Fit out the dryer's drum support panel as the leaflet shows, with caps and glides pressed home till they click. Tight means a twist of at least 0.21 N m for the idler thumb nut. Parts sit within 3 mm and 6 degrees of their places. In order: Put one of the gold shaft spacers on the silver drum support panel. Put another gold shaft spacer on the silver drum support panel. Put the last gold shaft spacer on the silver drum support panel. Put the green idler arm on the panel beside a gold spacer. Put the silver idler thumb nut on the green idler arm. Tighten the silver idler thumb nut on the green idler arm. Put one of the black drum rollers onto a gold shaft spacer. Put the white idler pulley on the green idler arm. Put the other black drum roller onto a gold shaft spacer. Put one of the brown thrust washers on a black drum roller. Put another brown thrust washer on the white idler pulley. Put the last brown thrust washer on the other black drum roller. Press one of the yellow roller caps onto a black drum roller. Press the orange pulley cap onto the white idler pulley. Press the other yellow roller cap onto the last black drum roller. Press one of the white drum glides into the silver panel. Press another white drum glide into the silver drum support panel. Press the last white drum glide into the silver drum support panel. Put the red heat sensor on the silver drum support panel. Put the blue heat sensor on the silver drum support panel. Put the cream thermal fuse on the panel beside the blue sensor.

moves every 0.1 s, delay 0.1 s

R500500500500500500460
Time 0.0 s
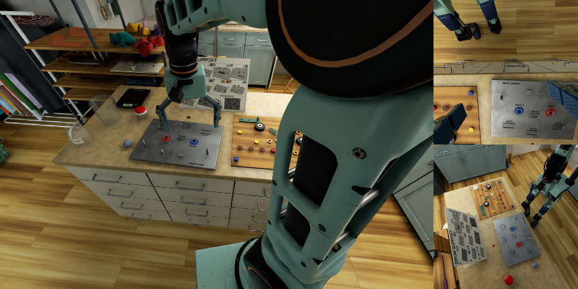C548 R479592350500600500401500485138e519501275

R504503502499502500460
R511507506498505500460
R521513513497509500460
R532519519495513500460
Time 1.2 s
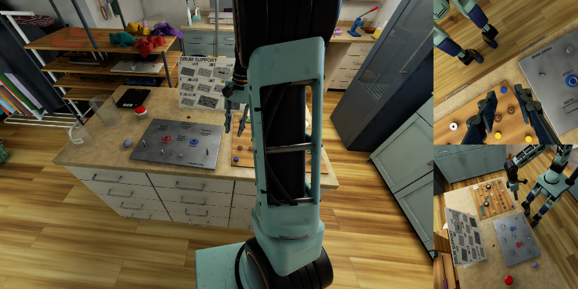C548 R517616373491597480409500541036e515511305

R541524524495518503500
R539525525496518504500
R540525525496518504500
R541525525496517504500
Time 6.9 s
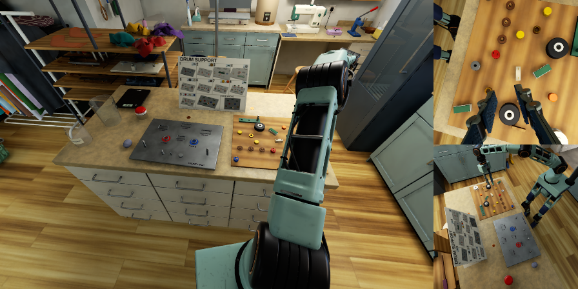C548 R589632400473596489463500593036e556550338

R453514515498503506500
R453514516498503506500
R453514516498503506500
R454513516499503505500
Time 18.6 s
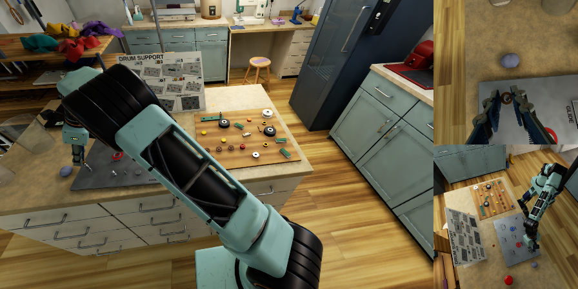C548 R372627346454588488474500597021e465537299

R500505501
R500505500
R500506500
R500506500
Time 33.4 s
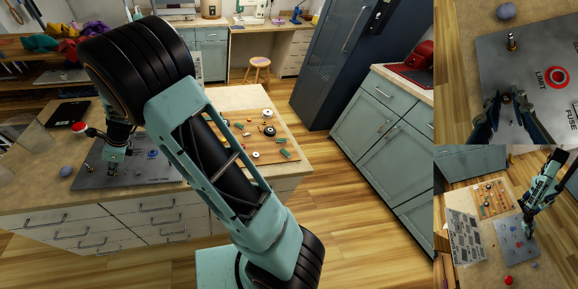C548 R398641341454588493487500599021e478523297

R500503500
hold
hold
R500502500500500500510
hold
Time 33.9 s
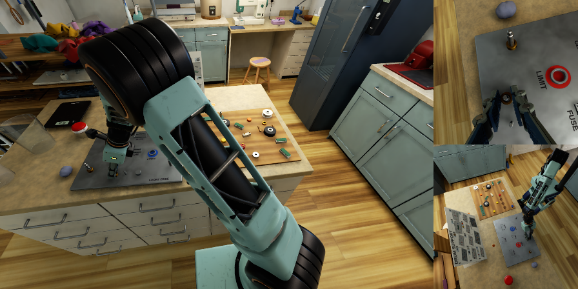C548 R398642341453588493487500599021e478523298

R500501500
hold
R500496500
R501487500
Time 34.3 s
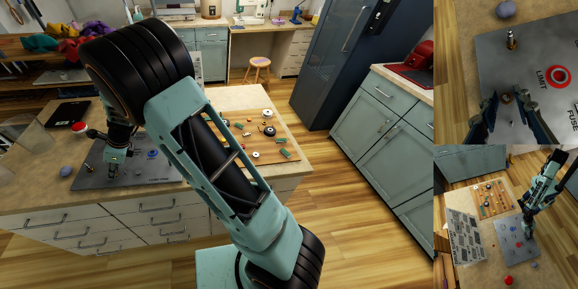C548 R398642341453588493487500599031e478523298

R508479504500500500505
R523476511500501500500e515487493
R536478518
R544484521
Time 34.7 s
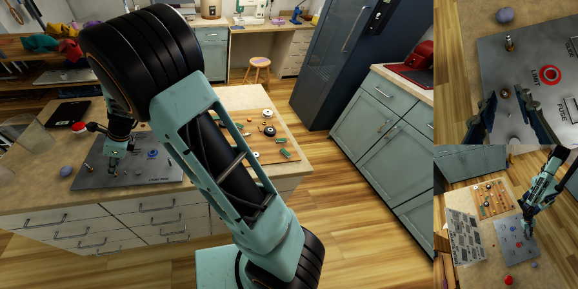C548 R403634343453588494487500599036e482519295

R547491523499501500500
R547493524
R547493523500501499500
R548493524500501499500
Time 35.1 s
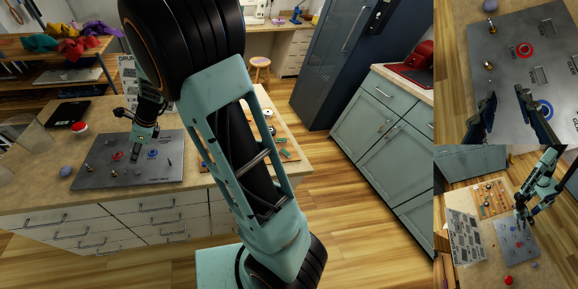C548 R423628353453588494489500599036e492514297

R547494523
R548494523500501500500
R547494523
R548494524500501499500
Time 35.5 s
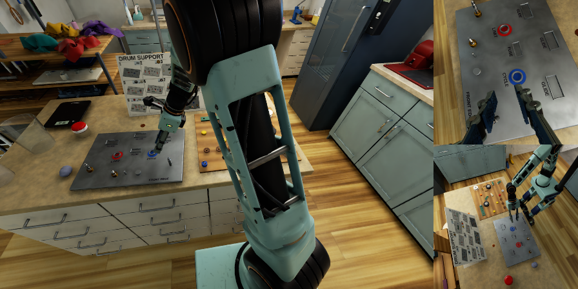C548 R444625364453588495490500600036e501512300

R548495524500501499500
R547496523499502500500
R548497523e509505514
R548498523500501499500
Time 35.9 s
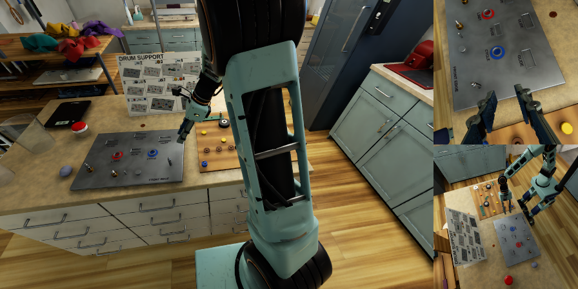C548 R468623376452588496493500600036e508513306

R548499524
R547500523500501500500
R548501524
R548502523500501500500
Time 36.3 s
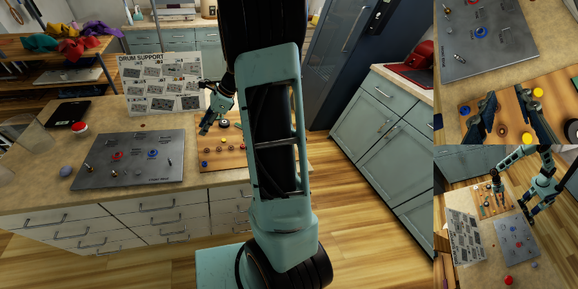C548 R487622385453588497494500600036e512516312

R547503523500502499500
R548503524
R548504524500501500500
R548505523
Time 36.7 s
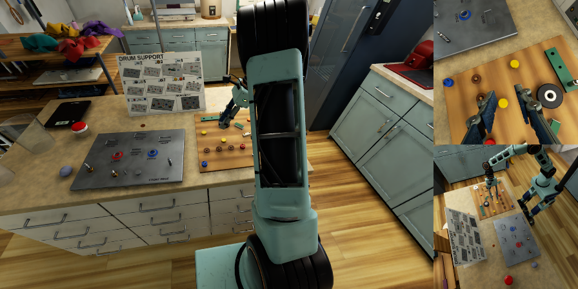C548 R508623395453588497495500600036e519522322

R548505524501502500500
R548505524
R547505523
R548506524500501500500
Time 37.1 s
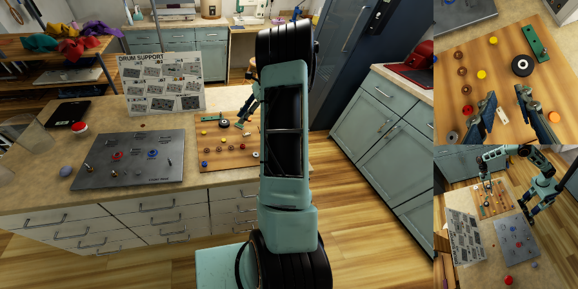C548 R529625406453588498497500600036e530532332

R545506523500502500500
R543506521
R537507518
R530510515501501500500
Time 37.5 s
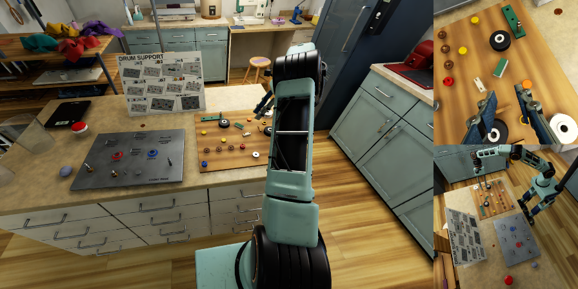C548 R549627416453588499498501600036e544547340

R521511511
R512511506
R504508503
R501504502
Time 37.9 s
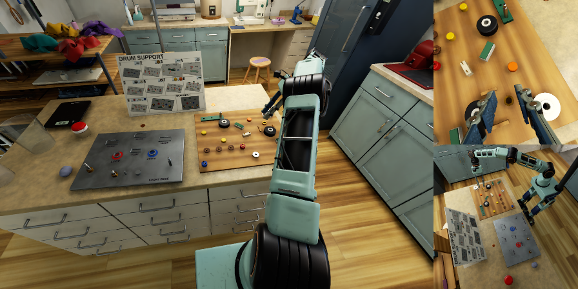C548 R559632420453588499499500600036e553559343

hold
hold
hold
R500504499
